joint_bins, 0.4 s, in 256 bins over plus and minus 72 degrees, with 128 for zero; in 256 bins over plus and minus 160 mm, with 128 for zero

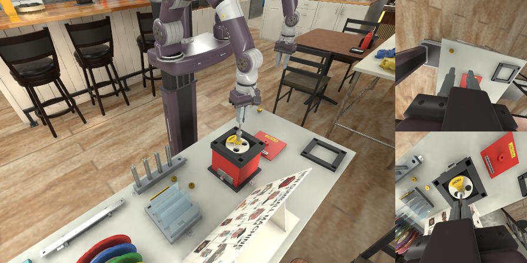R joints 1 28 34 81 0 36 -160, 482 -196 301, 0 0 -100, 36 93 0, 7. L joints 23 18 25 115 0 22 70, 353 313 321, 0 0 -100, 100 5 0, 30. Torso joints 861. Base. Camera 835 -742 772, -57 52 -64, 69 73 -2

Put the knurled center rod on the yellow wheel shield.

128 128 128 128 128 128 171 0 128 128 128 128 128 128 128 81 128 128 128 128
